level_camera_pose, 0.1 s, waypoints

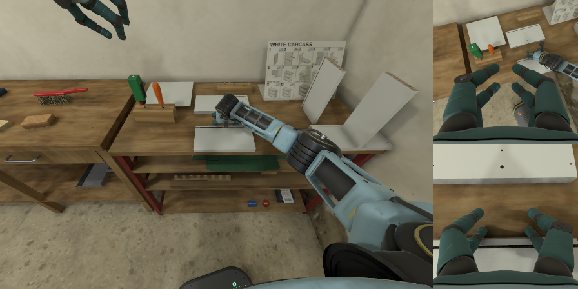R 39 513 621, 0 80 60, 100 -1 1, 70, tips 19 -43 131, 19 43 131, -19 43 131, -19 -43 131. L -232 95 450, 16 79 59, 96 0 -27, 20, tips 19 18 131, 19 -18 131, -19 -18 131, -19 18 131. Base. Head -16 48. Camera 540, 0 74 67, 100 0 0
R510628405500580560600499501070t500500500i500500500m500500500r500500500 L442524363516579559596500473020t500500500i500500500m500500500r500500500 B500500500 E500500

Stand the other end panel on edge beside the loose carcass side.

R510629398498579561600500503070 L442524362517579559596500473020i500501501r500501500 B500500501 E504499
